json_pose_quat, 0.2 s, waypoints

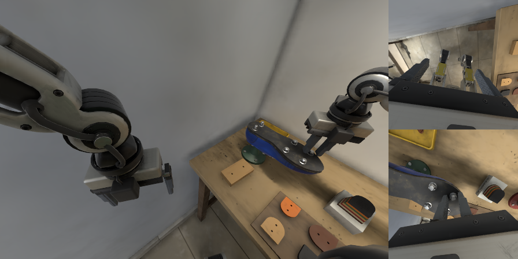R 304 -432 165, 0 -1 -100, -54 -84 1, 24. L 271 68 182, 0 0 -100, 0 -100 0, 110. Base. Camera 122 -17 491, 72 -15 -67, -21 -98 0
{"right": {"position": [0.304, -0.432, 0.165], "rotation": [0.003, 0.960, -0.281, 0.001], "gripper": 0.024}, "left": {"position": [0.271, 0.068, 0.182], "rotation": [0.000, -1.000, 0.000, 0.000], "gripper": 0.110}, "base": [0.000, 0.000, 0.000]}

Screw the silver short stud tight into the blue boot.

{"right": {"position": [0.305, -0.432, 0.165], "rotation": [0.003, 0.996, -0.088, -0.003], "gripper": 0.000}}
